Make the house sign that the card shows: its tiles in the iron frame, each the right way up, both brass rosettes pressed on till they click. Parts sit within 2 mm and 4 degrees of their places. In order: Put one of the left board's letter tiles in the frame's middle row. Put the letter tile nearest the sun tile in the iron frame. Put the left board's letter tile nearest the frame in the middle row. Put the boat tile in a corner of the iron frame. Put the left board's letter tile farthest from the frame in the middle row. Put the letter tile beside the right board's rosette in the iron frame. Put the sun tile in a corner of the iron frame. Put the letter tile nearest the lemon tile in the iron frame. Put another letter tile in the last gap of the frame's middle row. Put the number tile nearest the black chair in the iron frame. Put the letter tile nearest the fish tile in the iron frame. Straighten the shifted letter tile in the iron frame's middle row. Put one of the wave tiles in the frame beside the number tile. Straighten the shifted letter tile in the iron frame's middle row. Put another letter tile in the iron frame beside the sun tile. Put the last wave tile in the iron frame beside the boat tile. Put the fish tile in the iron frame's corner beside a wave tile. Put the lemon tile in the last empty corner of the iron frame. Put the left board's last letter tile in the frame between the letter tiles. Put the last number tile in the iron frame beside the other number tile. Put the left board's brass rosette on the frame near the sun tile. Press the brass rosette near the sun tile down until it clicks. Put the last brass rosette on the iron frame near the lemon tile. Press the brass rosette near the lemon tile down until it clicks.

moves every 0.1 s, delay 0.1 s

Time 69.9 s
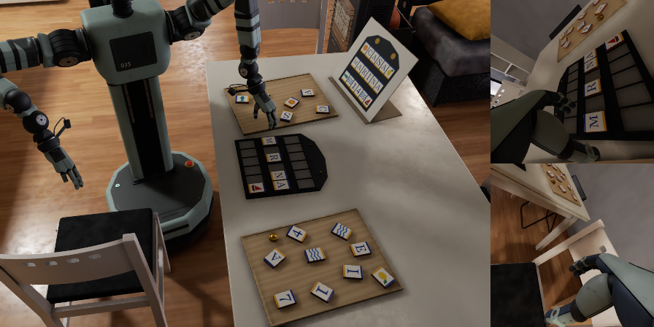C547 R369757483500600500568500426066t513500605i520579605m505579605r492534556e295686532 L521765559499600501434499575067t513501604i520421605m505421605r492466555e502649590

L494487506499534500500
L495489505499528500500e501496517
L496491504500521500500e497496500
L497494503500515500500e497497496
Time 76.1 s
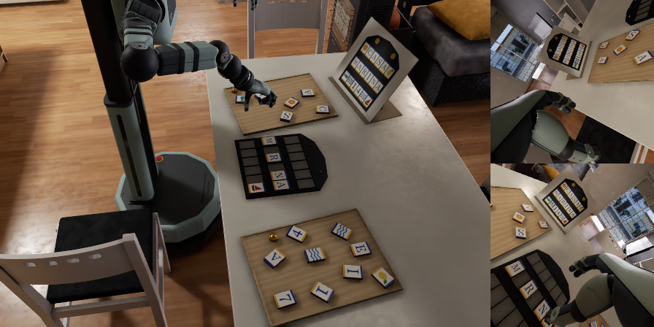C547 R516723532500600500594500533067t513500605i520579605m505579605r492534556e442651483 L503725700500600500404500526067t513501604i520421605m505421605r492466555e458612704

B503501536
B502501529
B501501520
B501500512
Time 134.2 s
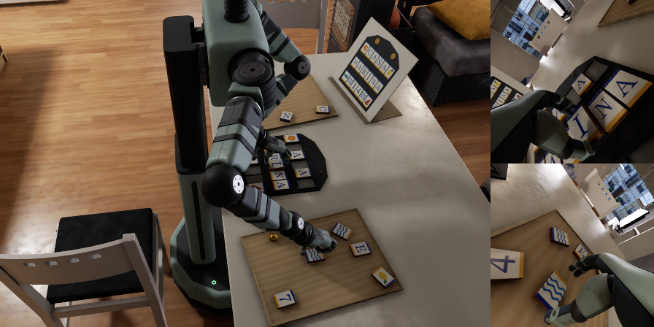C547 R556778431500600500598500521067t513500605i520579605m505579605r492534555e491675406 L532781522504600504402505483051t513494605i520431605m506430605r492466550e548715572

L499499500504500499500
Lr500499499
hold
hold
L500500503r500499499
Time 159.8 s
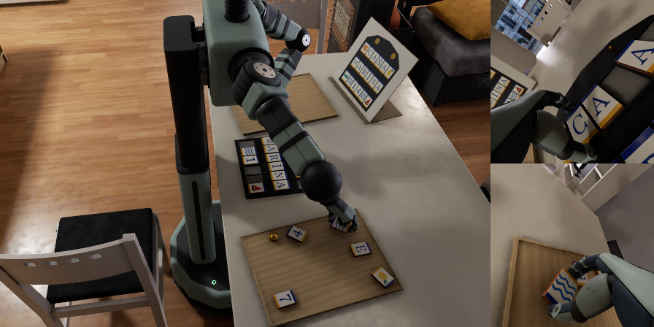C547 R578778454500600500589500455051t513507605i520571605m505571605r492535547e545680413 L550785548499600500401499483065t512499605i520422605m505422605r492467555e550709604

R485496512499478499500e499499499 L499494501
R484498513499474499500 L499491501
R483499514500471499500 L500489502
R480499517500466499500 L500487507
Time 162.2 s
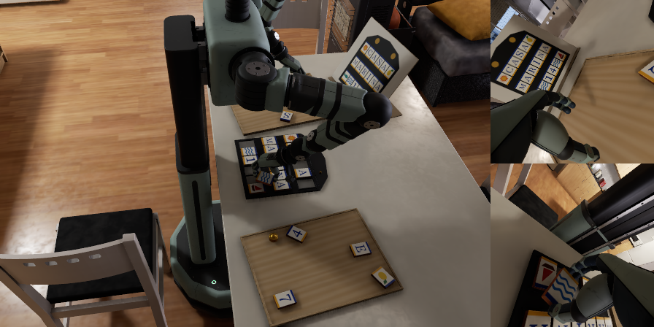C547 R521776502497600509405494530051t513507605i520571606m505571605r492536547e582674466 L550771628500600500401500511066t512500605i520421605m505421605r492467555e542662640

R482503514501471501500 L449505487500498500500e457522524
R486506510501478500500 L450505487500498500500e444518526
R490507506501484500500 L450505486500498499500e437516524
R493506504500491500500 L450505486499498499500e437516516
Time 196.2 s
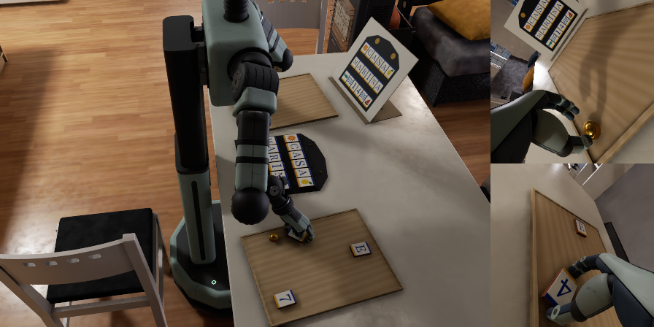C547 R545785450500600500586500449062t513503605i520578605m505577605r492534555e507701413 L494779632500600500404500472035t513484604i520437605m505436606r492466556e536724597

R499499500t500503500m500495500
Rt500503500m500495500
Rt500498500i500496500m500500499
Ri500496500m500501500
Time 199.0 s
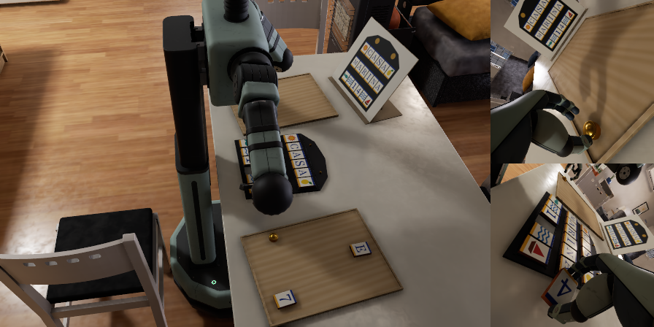C547 R528776484505600503523496597051t513506605i520570605m506570605r492536547e518682405 L494779632500600500404500471035t513484604i520437605m505436606r492466556e536724597

R488499525501460499500
R488499525501459499500
R488500525501459499500e521540523
R488500526501459500500e526545531
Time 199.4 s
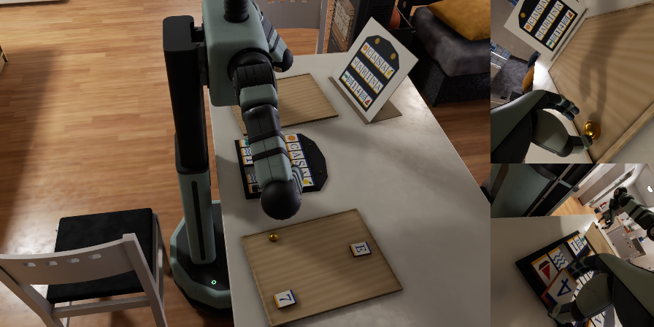C547 R523776495504600507465495594051t513506605i520570605m506570605r492536547e524691409 L494779632500600500404500471035t513484604i520437605m505436606r492466556e536725597

R488500526500459500500e533546540
R489500526500459499500
R488499527501459499500e551531558
R488499527501460500500e563514566
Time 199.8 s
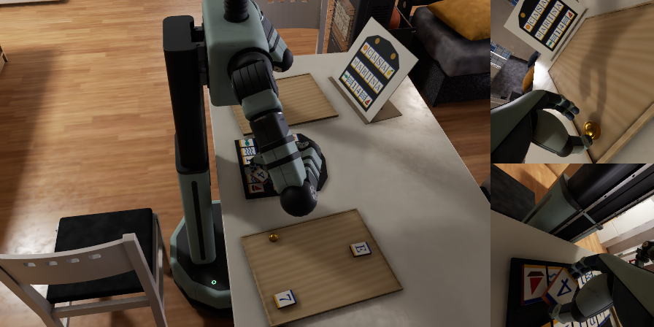C547 R518776505500600510419494559051t513506605i520570605m506570605r492536547e536710425 L494779632500600500404500471035t513484604i520437605m505436606r492466556e536724597

R488499527501460500500e572496578
R489501523500464500500e568479582
R490503519500469500500e557468582
R492506513500477500500e539467572
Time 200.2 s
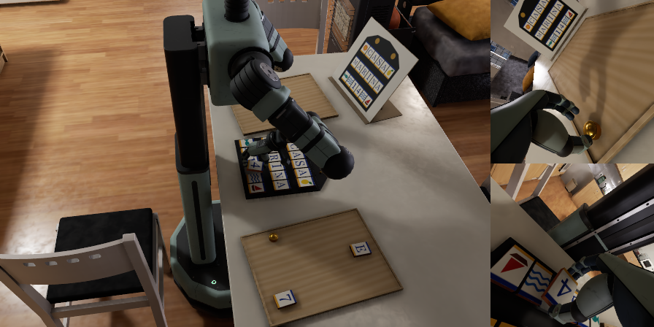C547 R513776516494599509400493507051t513506605i520570605m506570605r492536547e564709455 L494779632500600500404500471035t513484604i520437605m505436606r492466556e536724597

R494508508500484500500t502515499e523471558
R496507504500490501500e511480539
R498505501500494501500e505488524
R499504500e502494512
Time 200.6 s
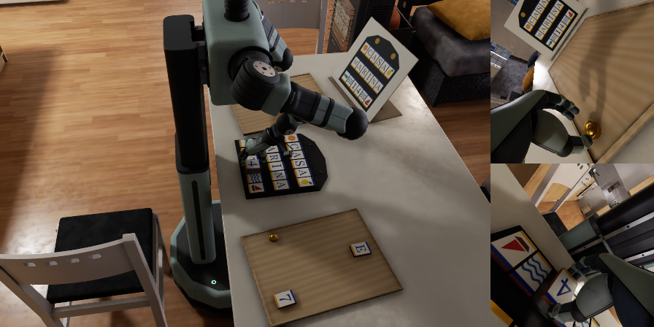C547 R511779519492599507401493486051t514506605i520570605m506570605r492536547e575698480 L494779632500600500404500471035t513484604i520437605m505436606r492466556e536724597

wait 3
Rt500514499
hold
R499500498
hold
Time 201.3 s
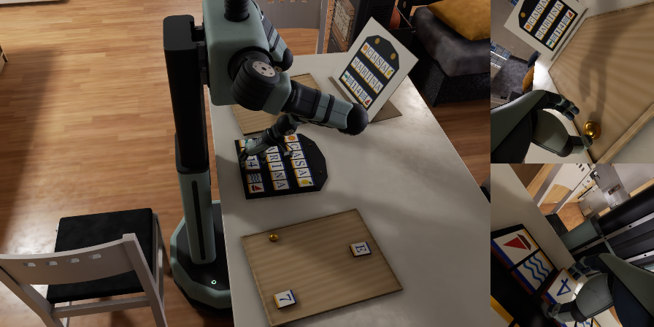C547 R511780520491599507401493485051t514506605i520570605m506570605r492536547e576696483 L494779632500600500404500471035t513484604i520437605m505436606r492466556e536724597

hold
hold
R499502499502499499500t499515499e503493507
R499505498503499498500e504489512
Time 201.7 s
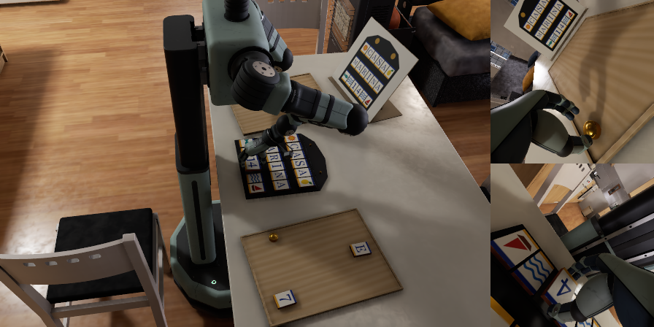C547 R511780519491599508401493485051t514506605i520570605m506570605r492536547e576696483 L494779632500600500404500471035t513484604i520437605m505436606r492466556e536724597

R499506498e503490512
R499506499e501495509
R499505499e500498506
R500504499e500499504
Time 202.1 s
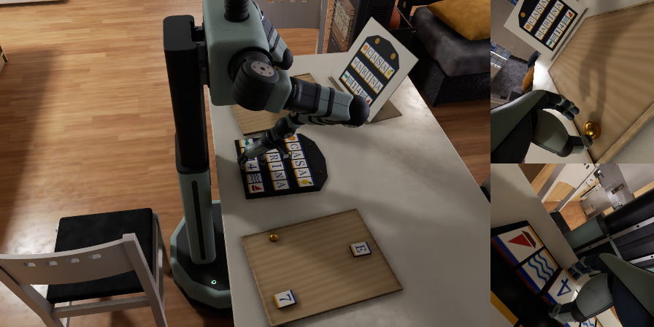C547 R511783519493599510401495484051t513506605i520570605m506570605r492536547e577693487 L494779632500600500404500471035t513484604i520437605m505436606r492466556e536724597

R501502498e500498503
R502501497e501496503
R501501498498499498500e500497507
R499502500496500495500
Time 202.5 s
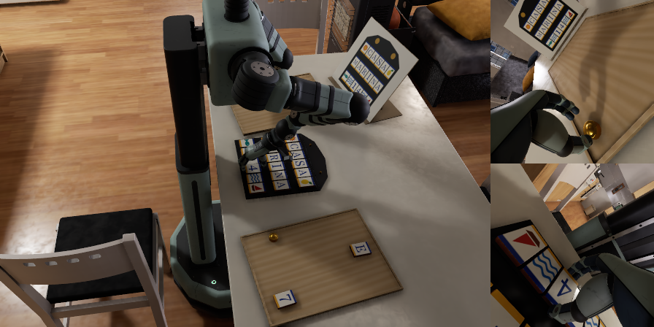C547 R512784519493599509401495484051t512507605i520571605m506570605r492536547e577692489 L494779632500600500404500471035t513484604i520437605m505436606r492466556e536724597

R498502501495500494500
R498502500496500495500
R499501500498500497500
R499500499499500498500
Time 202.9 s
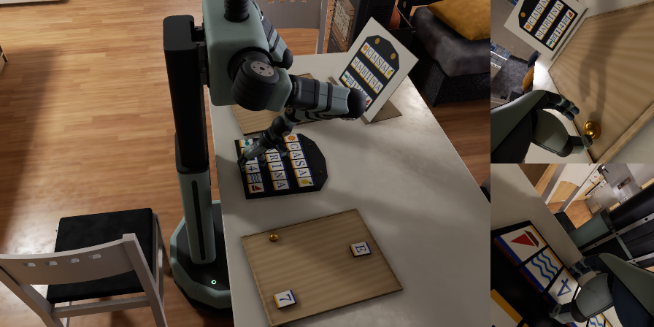C547 R511785519500600503401501484051t512506605i520570605m506570605r492536547e576692494 L494779632500600500404500471035t513484604i520437605m505436606r492466556e536724597

hold
hold
Rt500511499i500495500m500494499 L498505498
Rt500504500i500498500m500498500 L497510497
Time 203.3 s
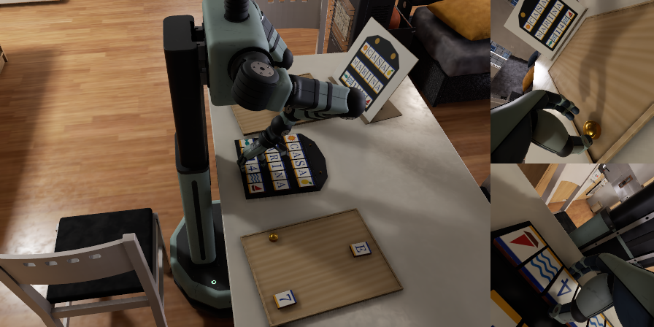C547 R511785519501600503401502484051t512506605i520570605m505570605r492536547e576692495 L494779632500600500404500472035t513484604i520437605m505436606r492466556e536724597

Rt500499500i500501500m500501500 L497512497
L499511498
Rt500499500i500501500m500501500 L499507500
Ri500501500m500501500 L499504500t500499500i500502500m500503499
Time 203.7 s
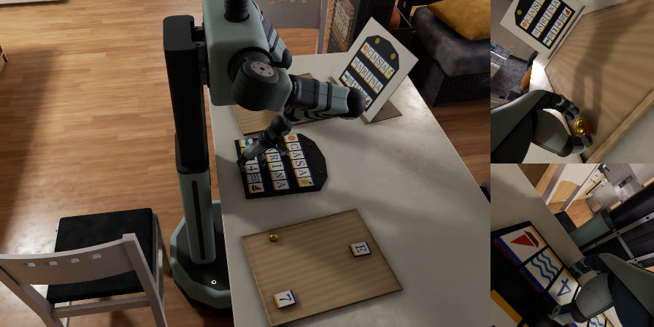C547 R511785519501600502401502484055t512505605i520572605m505572605r492536547e576692495 L493784631500600500404500471035t513484604i520437605m505436606r492466556e535725597

Rt500497500i500503500m500503500 L499502499t500495500i500505500m500506499
Rt500496500i500506500m500506500r500499502 Lt500492500i500508500m500509500
Ri500505500m500505500r500499504 Lt500490500i500508500m500505500
Rr500499504 Lt500496500m500505500
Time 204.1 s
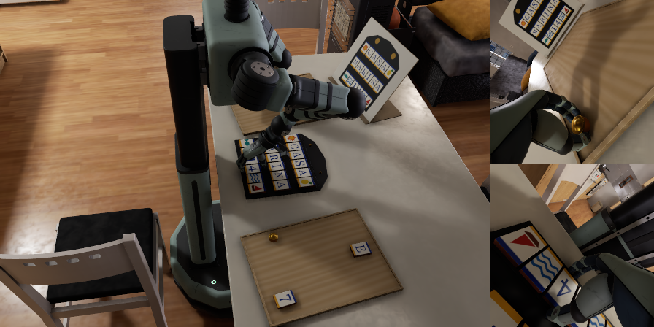C547 R511785519501600502401502484062t512502605i520576605m505576605r492535548e576692495 L493785631500600500404500471024t513479604i520442605m505443605r492466556e535725598

Rt500500499r500499505 Lt500499499i500501499m500502499
Rr500499504 Lt501493498i499503499m500504498r500500498
Rr500499503 Lt501487496i499505498m500506497
R499499499r500500502 Lt501485496i499506498m500506498r500500497
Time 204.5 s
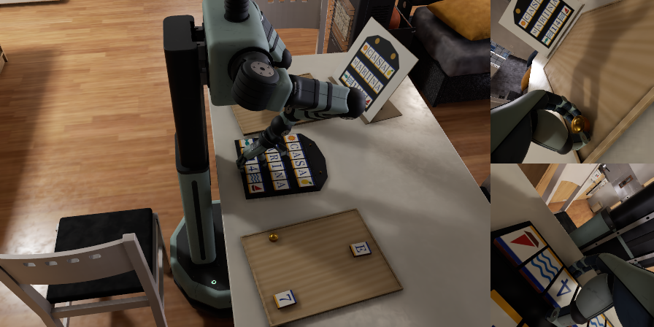C547 R511785519501600503401502484064t513501604i520578605m505578605r492534554e576692495 L493785631500600500404500471022t513479604i520444605m505444605r492466555e535725598

R499494499t500500501 Li499507498
R500488498 Lm500506498r500500498
R500484496500503500500 Lr500500498
R501483493500508500500 Lr500500498
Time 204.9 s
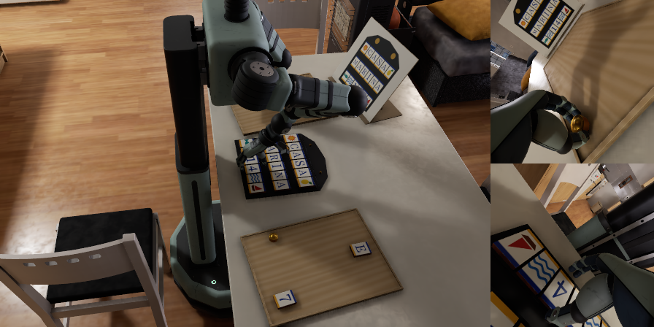C547 R511782519501600503401502484064t512501605i520578605m505578605r492534555e577691495 L493785631500600500404500471020t513477604i520444605m505445605r492466552e535725598

R502486487500515500500
R504490480500522501500i500498500m500498500 L499498499r500500498
R506494472500531501500t500503500i500494500m500495500e502501428 L499492499
R506498467500537500500t500507500i500491500m500492500e492503412 L500487498
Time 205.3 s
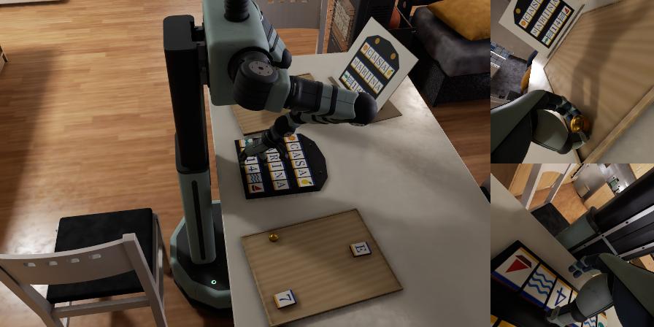C547 R513776513501600502400501510063t513501605i520577605m505577605r492534555e580687482 L493785632500600500404500471020t513477604i520444605m505445605r492466550e535725598

R506500465500541500500t500510500i500495500m500495500 L503484494r500499498
R507500464500542500500t500509500i500495500m500495500 L507485490
R507500464500542501500t500502500i500496500m500495500 L515487483
R507500466500540500500t500502500 L522491474
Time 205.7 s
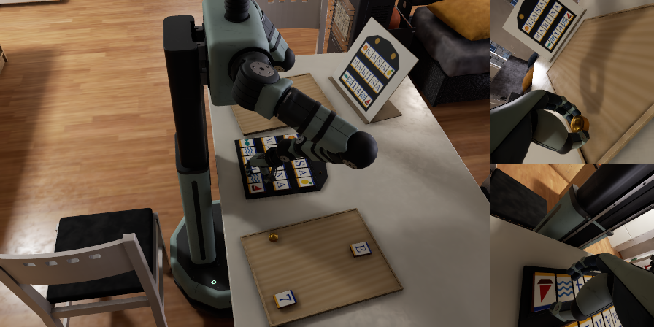C547 R516776498502600501423501564046t513511605i520569605m505570605r492534555e572687444 L495779629500600500404500471020t513477604i520444605m505445605r492465548e537724596

R507500466500541500500m500499500e433485429 L532495464500499500500r500499499
R507500465500542500500t500508499i500497500m500497499r500500498e428482440 L539498457
R507500464500542500500t500501500i500499500m500499500r499500500e430480455 L542499453
R507500465500541500500r500500501e437480469 L541500453
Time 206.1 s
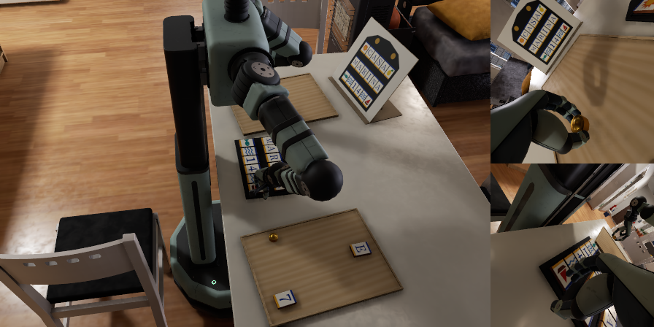C547 R519776484501600500474500596038t513515605i520565605m505566605r492534554e545680414 L510777613500600501404500471020t513477604i520444605m505445605r492464547e551713588

R506500466500540500500i500501500m500501500e446481479 L541501454
R506500467500540500500t500499500 L541501454499500500500
R507500468500541500500 L541501453
R507500466500542500500 L542501451498500500500
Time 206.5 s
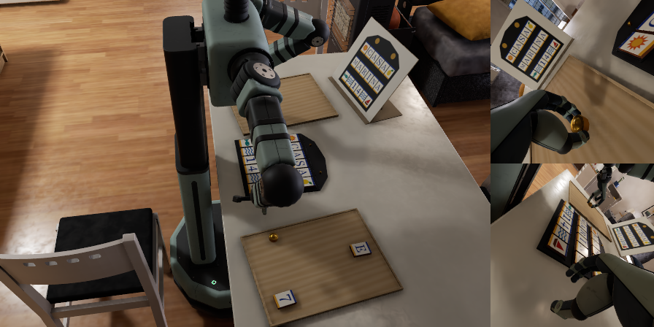C547 R522776469500600500532500595041t512513605i520566605m505566605r492534556e523673404 L528777592500600501405500470020t513477604i520444605m505445605r492464547e563693590

R507499467500541500500 L542501450
R507499467500541500500 L543500450498501499500
R506501471500537499500 L544500451
R505503476500530499500 L543500454499500499500
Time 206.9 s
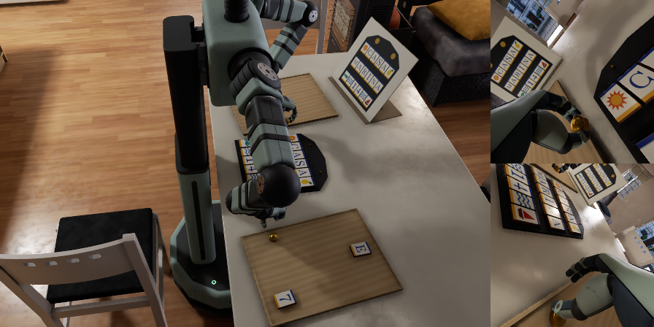C547 R525776455499600500580500560041t513513605i520566605m505566605r492534556e521674404 L546776571500600500404500471020t513477604i520444605m505445605r492464547e556690616

R504504481500524500500 L539502460
R503504487500517500500 L532504467
R501504492500511500500 L523508475
R500503497500506500500 L515510482
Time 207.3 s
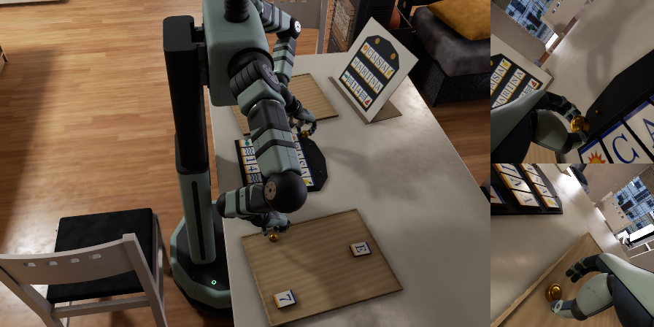C547 R526778447500600501595500533041t513513605i520566605m505566605r492534556e525681406 L561777555499600500405499470020t513477604i520444605m505445605r492464547e543707620

L508509490500500499500
L504507495
R499499501499500499500 L501504498
L499502500
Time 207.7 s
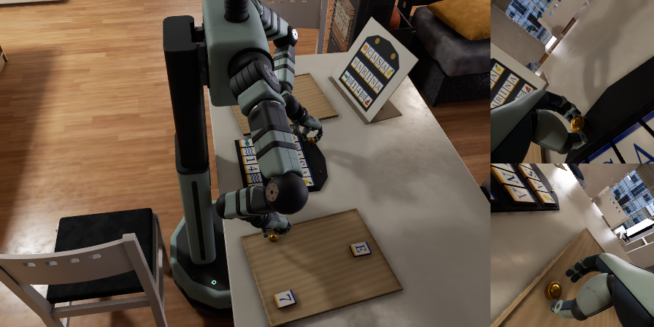C547 R526778447500600501596500529041t513513605i520566605m505566605r492534556e526683407 L565780551500600500405500470020t513477604i520444605m505445605r492464547e540713615

hold
R499500500500500500500
Lt502487497
L499500501
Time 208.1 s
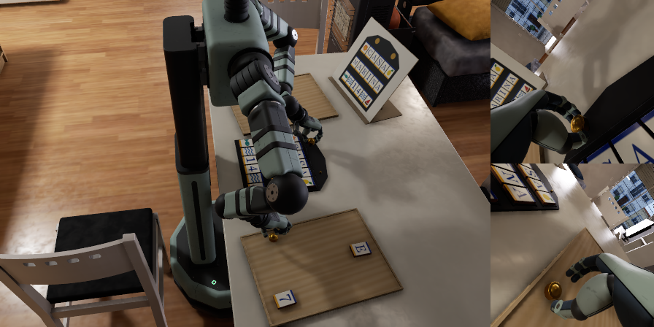C547 R526778446500600500596500529041t513513605i520566605m505566605r492534556e526684407 L565781551500600500405500470020t513477604i520444605m505445605r492464547e540713615

R499499501
hold
hold
L498500501
hold
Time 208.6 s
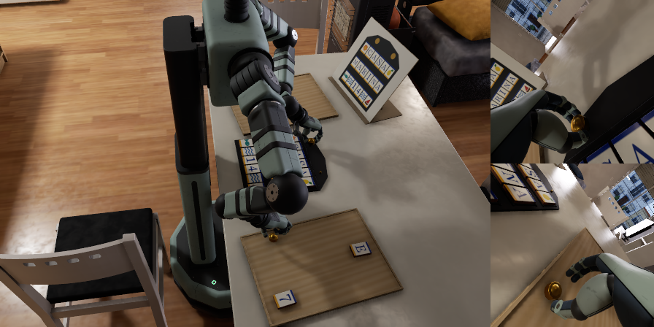C547 R526778446500600500596500529041t513513605i520566605m505566605r492534556e526684407 L565781551500600500405500470020t513477604i520444605m505445605r492464547e540714615

L499499501
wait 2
L499501501
L499502502
L499504503
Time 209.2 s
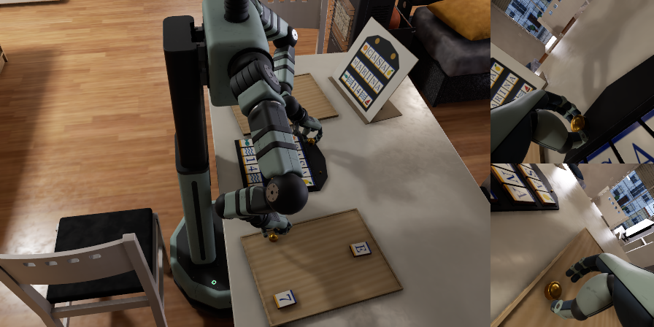C547 R526778446500600500596500529041t513513605i520566605m505566605r492534556e526684407 L565781551500600500405500470020t513477604i520444605m505445605r492464547e540713615

L499504502
L499505501
L499505500
L499505501
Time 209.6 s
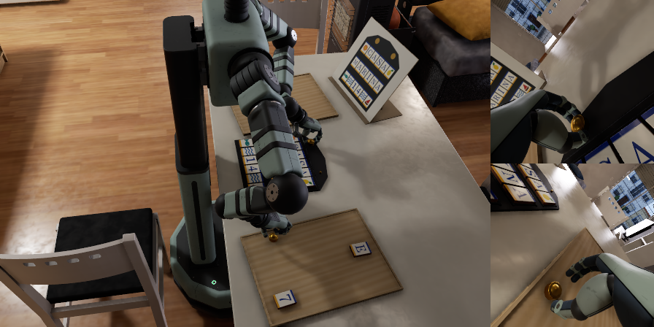C547 R526778446500600500596500529041t513513605i520566605m505566605r492534556e526684407 L565783551500600500405500470020t513477604i520444605m505445605r492464547e539714615

L499504501
L499503500
hold
hold
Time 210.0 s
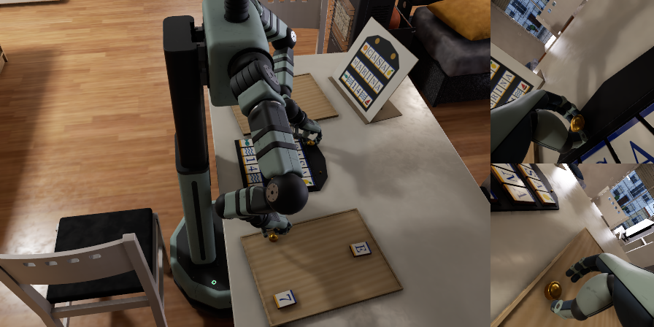C547 R526778446500600500596500529041t513513605i520566605m505566605r492534556e526684407 L565785551500600500405500470020t513477604i520444605m505445605r492464547e539715615

hold
Lt500494498i500504499m500503499
Lt500501500i500501500m500501500
Li500499500m500499500
hold
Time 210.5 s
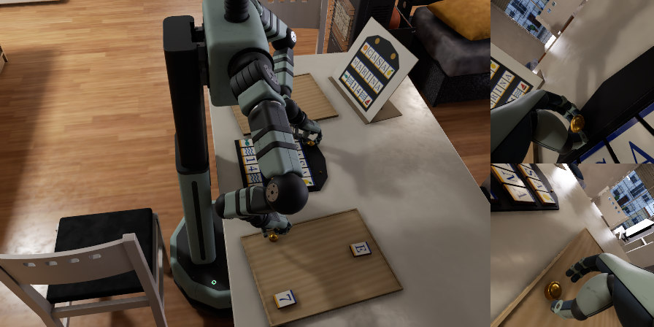C547 R526778446500600500596500529041t513513605i520566605m505566605r492534556e526684407 L565785551500600500405500470022t513479604i520443605m505444605r492464547e539715614

Lt501500500i500499500m500499500
L499500501t500501500i500499500m500499500
Lt500504500i500496500m500496500
hold
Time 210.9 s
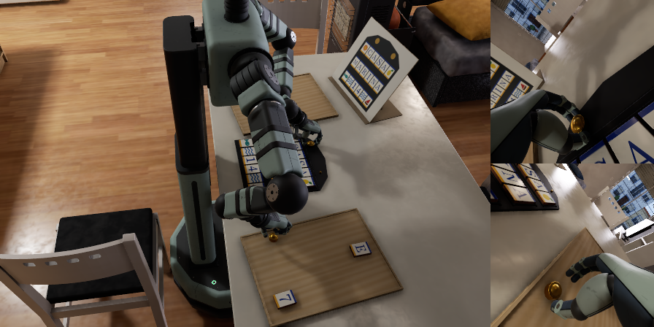C547 R526778446500600500596500529041t513513605i520566605m505566605r492534556e526684407 L565785551500600500405500470025t513480604i520441605m505442605r492464547e539715614

Lm500497500r500500501
Lr500501504
L499498501m500499500
L499496501t500501500r500501505
